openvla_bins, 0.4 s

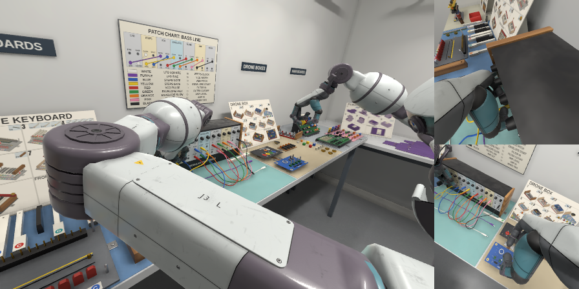R 405 -90 900, -5 99 10, -72 -10 69, 8, tips 24 38 133, 26 78 135, 9 54 93. L -175 83 821, -3 66 75, 74 -49 45, 0, tips 19 -44 133, 27 -68 137, 9 -56 79. Base. Camera 450, 7 -93 -36

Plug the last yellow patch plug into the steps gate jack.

128 128 128 128 128 128 16 128 128 128 128 128 128 128 128 128 139 111 97 124 127 130 28 131 136 128 126 119 127 128 130 135 128 128 128
